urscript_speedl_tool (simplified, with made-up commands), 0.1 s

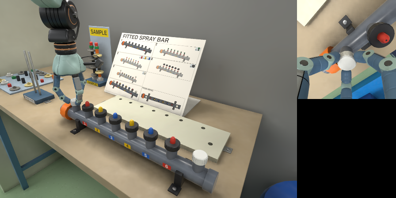R -241 257 535, 0 100 -1, -31 -1 -95, 26, tips 0 -20 147, 18 11 147, -18 10 147. Base. Camera 353, 0 43 90, 100 -1 0

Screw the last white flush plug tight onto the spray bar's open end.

speedl(in_tool([0.000, 0.000, 0.000, 0.00, -0.02, 1.89]), a=5)
rq_move(237)
set_thumb([0.000, 0.000, 0.000])
set_index([0.000, 0.000, 0.000])
set_middle([0.000, 0.000, 0.000])
set_base([0.000, 0.000, 0.00])
